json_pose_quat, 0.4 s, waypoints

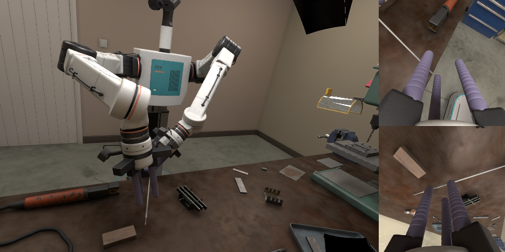R 800 -304 73, 14 16 -98, -96 -20 -18, 36. L 621 -248 39, 13 -75 -64, -80 -47 38, 55. Camera 1195 -441 432, -81 48 -35, 46 88 14
{"right": {"position": [0.800, -0.304, 0.073], "rotation": [0.110, -0.775, 0.622, -0.005], "gripper": 0.036}, "left": {"position": [0.621, -0.248, 0.039], "rotation": [0.346, 0.822, -0.382, 0.242], "gripper": 0.055}}

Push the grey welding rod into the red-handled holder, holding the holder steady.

{"right": {"position": [0.804, -0.302, 0.050]}, "left": {"position": [0.621, -0.248, 0.038], "rotation": [0.347, 0.820, -0.385, 0.242]}}
